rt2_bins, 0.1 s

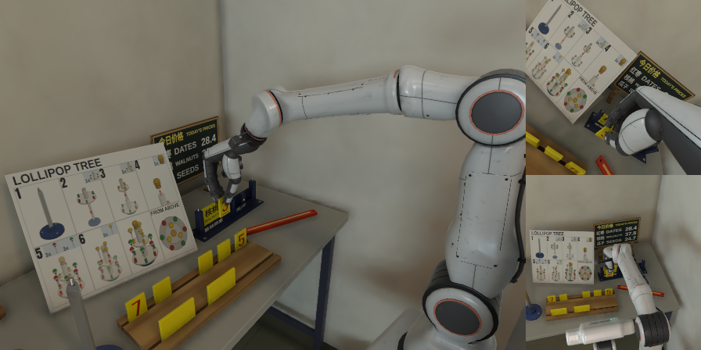R 616 153 136, 1 2 -100, 98 22 2, 1, tips 21 54 176, 34 76 178, 9 77 177, -14 61 80, -31 59 73. Base. Camera -59 599 562, 69 -60 -41, -65 -76 1

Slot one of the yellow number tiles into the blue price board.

0 139 113 127 128 126 130 255 128 128 128 128 128 128 128 128 128 128 128 128 128 128 128 128 128 128
